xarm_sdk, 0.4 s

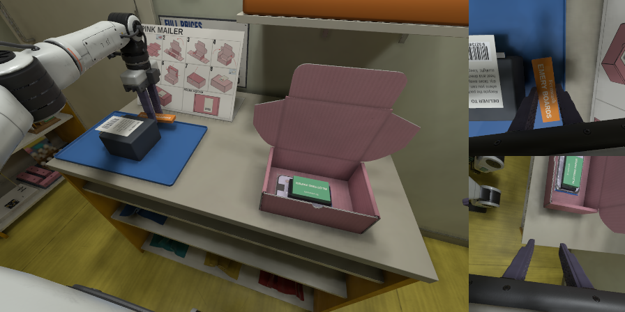R 375 -300 950, 25 17 -95, 97 0 26, 50. L 613 440 851, 0 0 -100, 99 12 0, 35. Base. Head 16 45. Camera 148 23 1218, 68 20 -71, 28 -96 0
right.set_servo_cartesian([375.1, -300.3, 949.9, 164.9, -9.6, 92.5])
right.set_gripper_position(331)
left.set_servo_cartesian([612.7, 440.0, 851.1, -179.8, -0.1, 96.9])
left.set_gripper_position(234)
base.move(0.0, 0.0, 0.0)
head.move(16.1, 45.1)

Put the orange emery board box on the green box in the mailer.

right.set_servo_cartesian([374.9, -300.6, 950.0, 164.9, -9.6, 92.5])
left.set_servo_cartesian([606.1, 427.5, 914.8, -179.8, -0.1, 96.9])
left.set_gripper_position(215)
base.move(0.0, 0.1, 0.0)
head.move(15.9, 45.0)
